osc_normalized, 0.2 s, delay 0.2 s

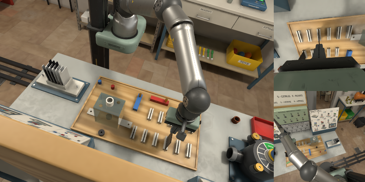R 437 -562 120, 0 0 -100, -100 0 0, 1. Base. Camera 296 -895 757, -7 59 -81, 95 28 13

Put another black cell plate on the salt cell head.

[0.000, 0.001, 0.084, 0.000, 0.000, 0.000, 1.00, 0.000, 0.000, 0.000]
